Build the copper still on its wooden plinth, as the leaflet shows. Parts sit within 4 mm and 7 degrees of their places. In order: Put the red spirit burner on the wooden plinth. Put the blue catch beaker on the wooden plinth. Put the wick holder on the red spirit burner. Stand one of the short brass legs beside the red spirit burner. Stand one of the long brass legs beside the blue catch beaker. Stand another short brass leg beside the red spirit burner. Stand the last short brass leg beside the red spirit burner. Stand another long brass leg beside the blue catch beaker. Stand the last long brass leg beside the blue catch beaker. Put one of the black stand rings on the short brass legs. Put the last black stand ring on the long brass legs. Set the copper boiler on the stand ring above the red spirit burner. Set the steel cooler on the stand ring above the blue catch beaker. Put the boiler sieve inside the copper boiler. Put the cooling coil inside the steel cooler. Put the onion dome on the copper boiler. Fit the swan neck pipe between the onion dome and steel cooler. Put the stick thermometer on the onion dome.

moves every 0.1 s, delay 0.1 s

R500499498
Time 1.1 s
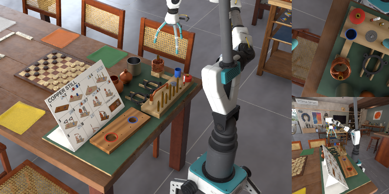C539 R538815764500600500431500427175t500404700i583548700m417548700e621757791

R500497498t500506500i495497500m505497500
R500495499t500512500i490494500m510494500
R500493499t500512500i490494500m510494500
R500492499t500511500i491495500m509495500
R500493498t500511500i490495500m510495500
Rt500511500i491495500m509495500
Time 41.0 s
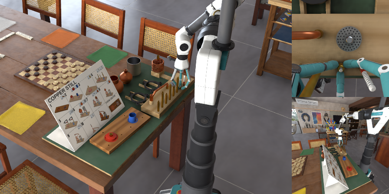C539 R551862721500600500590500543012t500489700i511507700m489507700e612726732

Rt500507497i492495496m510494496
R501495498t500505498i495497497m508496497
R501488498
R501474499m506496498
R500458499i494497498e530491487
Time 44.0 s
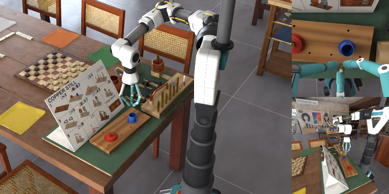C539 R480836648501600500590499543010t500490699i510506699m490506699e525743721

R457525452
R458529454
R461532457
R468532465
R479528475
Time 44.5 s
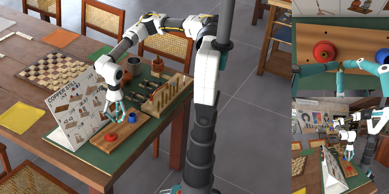C539 R463845631501600500590499543010t500490699i510506699m490506699e506751702

R489520486
R496511493i491497497m509494496
R499504498
R500500499500500501500
hold
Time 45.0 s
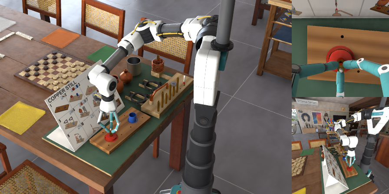C539 R456855623501600500590500543010t500490699i510506699m489506699e502756694

hold
R500501499
R500504499
R500506499
R501507499
R501508499
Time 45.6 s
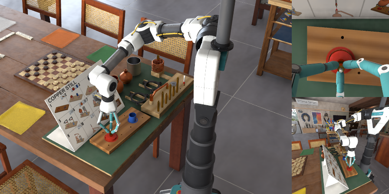C539 R456856623500600499590500543010t500490699i510507699m489506699e502757694

R501508499
hold
hold
hold
Ri492495497m510496496
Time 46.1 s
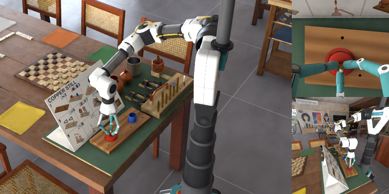C539 R456859623500600499590500543010t500490699i510507699m489506699e502758693

hold
hold
Rt500502500i496498499m505497499
Rt500501500i500501500m500499500
Rt500499500i500501500m499500500
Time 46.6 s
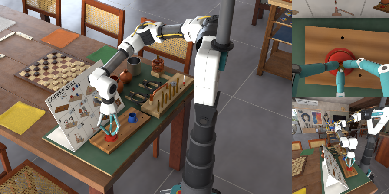C539 R456859623500600499590500543010t500490699i510506699m490507699e502758693

Rt500498500i501501500m499501500
Ri502501500m498501500
Rt500497500m498501500
Rt500493500i504502500m496502500
Ri504502500
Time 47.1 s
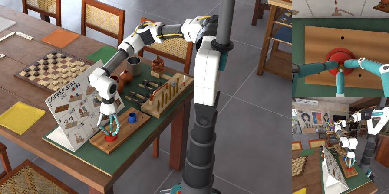C539 R456859623500600499590500543016t500487699i513508699m487508699e502758693

hold
hold
R501495499
R501489499
R503477501
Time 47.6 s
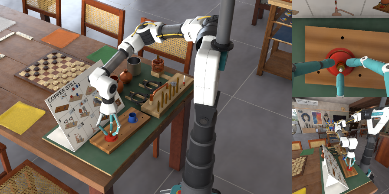C539 R456859623500600499590500543025t500481699i516510699m484509700e502758694

R508463505
R517456512i499499500
R529456521
R539461529
R545467535e534478544
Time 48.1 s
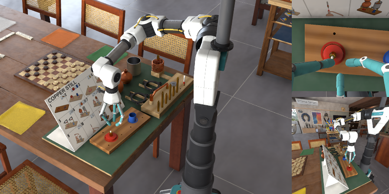C539 R462844628500600499590501543025t500481699i516509699m484509700e505751701

R549473537e539479544
R550477538
R551480538
R552482539
R552484539
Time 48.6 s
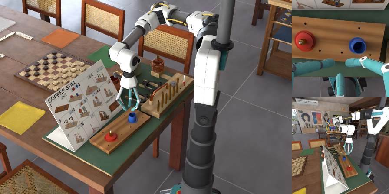C539 R481834644499600499590501543025t500481699i515509699m484509700e521743718

R553487539
R553489539
R553492540501500499500
R552496539
R550502538
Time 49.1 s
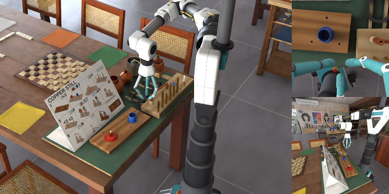C539 R501830659499600499590501543025t500481699i515509699m484509700e547738733

R542507531
R529512521
R516512510
R507508503
R502503500
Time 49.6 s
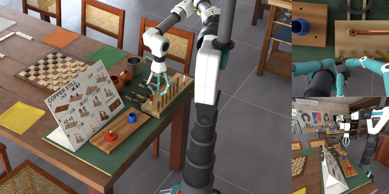C539 R517833671500600500590500543025t500481699i515509699m484509700e569735737

hold
hold
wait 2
R500506498
R501514498e499501500
R501527499
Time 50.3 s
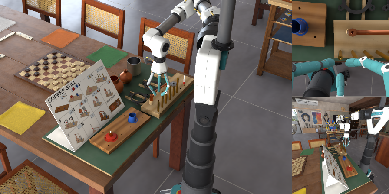C539 R517834671500600500590500543025t500481699i515509699m484509700e569736737

R500537499
R500543499
R501542498
R501535498
R501526498t500503500i498499500m502499500
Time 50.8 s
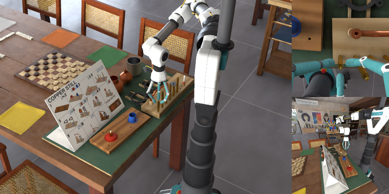C539 R517849671500600500590500543025t500481699i515509699m484509700e565741736

R501515499t500505500i496497500m504497500
R501508499t500505500m504497500
Rt500505500i496497500m504497500
Rt500505500i496498500m505498500
Rt500505500i496498500m505498500
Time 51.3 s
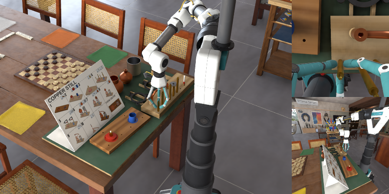C539 R517856671500600500590500543015t500486699i512506699m488507700e563744735

Rt500501500i495498500m501500500
Rt500503499i495497498m505497498
Rt500507497i491495496m510494496
R500495499t500505498i495497497m507496497
R500488498
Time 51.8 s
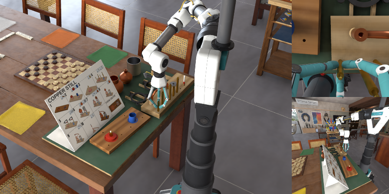C539 R517856671500600500590500543008t500490700i509505700m490505700e563744735

R495478493i494497498
R485470483e486493499
R473467471i493496497m507496497e466496494
R461470460t500505498i492496497m508495497e447501487
R454476452t500506498e436506480
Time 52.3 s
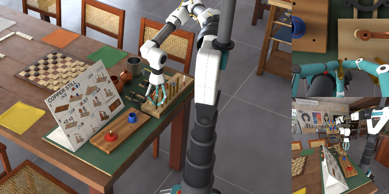C539 R513848668500600500590500543008t500490699i509505699m490506699e559742735

R450482448i492496497m509495497e432508474
R449487447
R449489447
R449492447
R449494447
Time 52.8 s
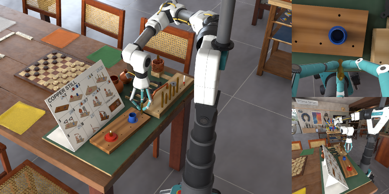C539 R493841648501600500590499543008t500490699i509505699m490506700e530745724

R449496446
R449498446e451505453
R449502446
R449506447
R452515450
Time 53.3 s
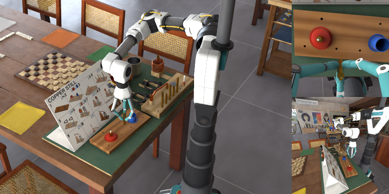C539 R471840626501600500590499543008t500490699i509505699m491506700e507749704

R458527455
R468534466
R481533479
R491525490
hold
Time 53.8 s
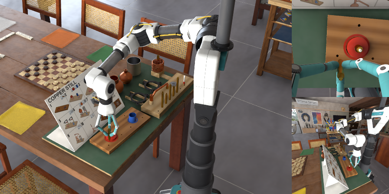C539 R454850610501600500590499543008t500490699i509505699m491506700e496756684

hold
hold
Rm509494496
hold
R501499499
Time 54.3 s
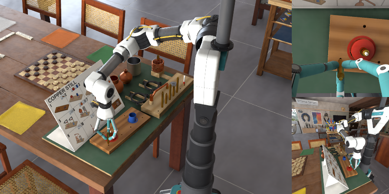C539 R453854609500600500590500543008t500490699i509505699m491505700e496758683

R501502499500500499500
R500505499500500498500
R500507499
R500508499
R501508499
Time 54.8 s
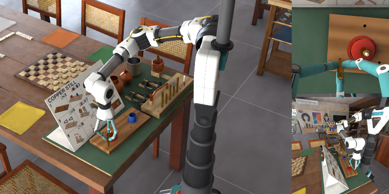C539 R454856609502600500590498543008t500490699i509505699m491505699e496759683

R501508499
R501506499
hold
hold
hold
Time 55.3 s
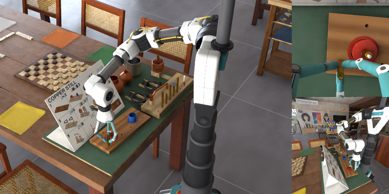C539 R454859609502600500590498543008t500490699i509505699m491505699e496760682

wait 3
R501500499
hold
hold
Rt500503499i495498498m504497498
Rt500499500i500500501m500500501
Ri501500500m499500500
Rt500498500i502501500m499501500
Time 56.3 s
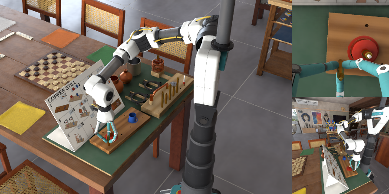C539 R454859609502600500590498543008t500490699i509505699m490505699e496760682

Rt500498500i502501499m499501499
Rt500497500i502502500m498501500
Rt500494500i505503500m495503500
hold
hold
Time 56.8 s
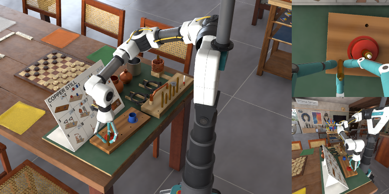C539 R454859609502600500590498543015t500486699i512507699m488507699e497760682

hold
R501495499
R501487499
R500473500
R500456499
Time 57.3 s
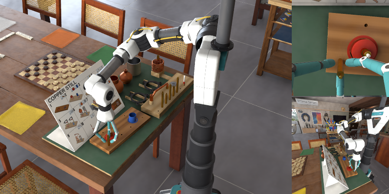C539 R454857609502600500590498543024t500482699i516509699m484509700e496760682

R504443503
R511438509
R522445521
R533456532
R542470541
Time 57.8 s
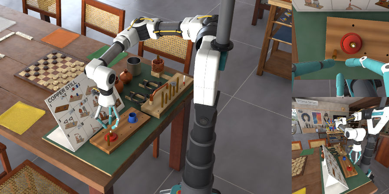C539 R458835613501600500590499543024t500482699i516509699m484509700e497750689

R547479547
R548486548
R549490549
R550493549
R550495549500500500500e556489547
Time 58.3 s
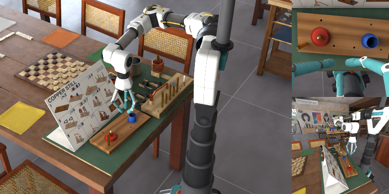C539 R477828633501600500590499543024t500482699i516509699m484509700e511744710

R550497549e561488545
R550498549e565487541
R550499549501500500500
R550500548
R550501548
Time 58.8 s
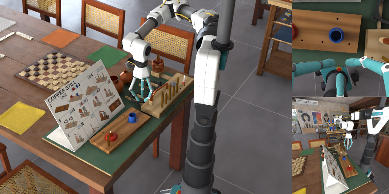C539 R495827652500600499590500543024t500482699i516509699m484509700e536739728

R550502548
R549505548
R548508546500500500500
R540512539
R529515527
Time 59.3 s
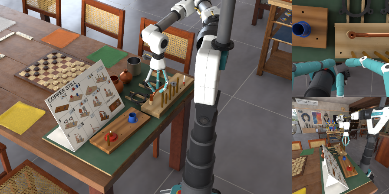C539 R517830674500600500590500543024t500482699i516509699m484509700e570734738

R516513515
R507509506
hold
hold
hold
